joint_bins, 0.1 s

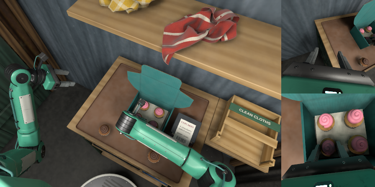R joints 61 12 -88 102 -145 89 83, 538 68 45, 45 5 -89, 10 -99 0, 52. L joints 10 20 32 127 52 -107 155, 500 412 196, 63 -32 -71, -45 -89 0, 63. Torso joints 717. Base. Camera 266 -96 901, 42 22 -88, 50 -87 1

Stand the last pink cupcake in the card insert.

128 128 128 128 128 129 129 145 128 128 128 128 128 128 128 120 128 128 128 128
